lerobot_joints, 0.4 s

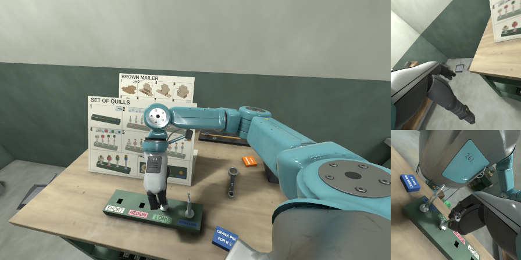R joints 77 48 -66 113 114 -88 -69, 372 -152 918, -1 3 -100, -67 74 3, 5, tips 15 36 124, 24 55 125, 7 56 125. L joints 63 41 -30 122 46 -109 45, 516 236 1001, 0 0 -100, -100 0 0, 96, tips 15 12 123, 21 -106 124, 4 -106 125. Torso joints 241. Base. Head -46 36. Camera 157 -63 1310, 56 -58 -59, -72 -70 0
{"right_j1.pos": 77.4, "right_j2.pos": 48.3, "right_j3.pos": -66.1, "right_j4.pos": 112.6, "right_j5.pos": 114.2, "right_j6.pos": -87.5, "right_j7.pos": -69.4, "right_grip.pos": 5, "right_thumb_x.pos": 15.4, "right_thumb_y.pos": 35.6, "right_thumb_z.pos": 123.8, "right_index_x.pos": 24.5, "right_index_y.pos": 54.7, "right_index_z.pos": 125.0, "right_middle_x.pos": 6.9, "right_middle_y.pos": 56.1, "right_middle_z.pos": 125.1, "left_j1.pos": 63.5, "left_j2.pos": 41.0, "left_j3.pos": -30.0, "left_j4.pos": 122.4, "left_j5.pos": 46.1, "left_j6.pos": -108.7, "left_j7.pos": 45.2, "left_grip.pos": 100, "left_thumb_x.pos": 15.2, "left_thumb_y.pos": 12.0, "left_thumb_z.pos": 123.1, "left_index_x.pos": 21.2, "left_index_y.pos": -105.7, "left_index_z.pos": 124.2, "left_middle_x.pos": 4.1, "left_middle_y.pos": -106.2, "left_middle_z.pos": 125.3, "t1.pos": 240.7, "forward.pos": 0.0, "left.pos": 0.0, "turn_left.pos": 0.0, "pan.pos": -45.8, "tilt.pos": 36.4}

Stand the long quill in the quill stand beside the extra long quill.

{"right_j1.pos": 77.2, "right_j2.pos": 48.8, "right_j3.pos": -67.5, "right_j4.pos": 112.2, "right_j5.pos": 114.1, "right_j6.pos": -86.2, "right_j7.pos": -71.1, "right_grip.pos": 0, "right_thumb_x.pos": 16.9, "right_thumb_y.pos": 49.5, "right_thumb_z.pos": 119.2, "right_index_x.pos": 22.5, "right_index_y.pos": 47.7, "right_index_z.pos": 122.2, "right_middle_x.pos": 5.9, "right_middle_y.pos": 49.6, "right_middle_z.pos": 122.0, "left_j1.pos": 63.3, "left_j2.pos": 41.0, "left_j3.pos": -30.1, "left_j4.pos": 122.3, "left_j5.pos": 46.0, "left_j6.pos": -108.5, "left_j7.pos": 45.1, "left_grip.pos": 100, "left_thumb_x.pos": 15.2, "left_thumb_y.pos": 12.0, "left_thumb_z.pos": 123.1, "left_index_x.pos": 21.2, "left_index_y.pos": -105.7, "left_index_z.pos": 124.2, "left_middle_x.pos": 4.1, "left_middle_y.pos": -106.2, "left_middle_z.pos": 125.3, "t1.pos": 241.8, "forward.pos": 0.0, "left.pos": 0.0, "turn_left.pos": 0.0, "pan.pos": -45.6, "tilt.pos": 36.4}
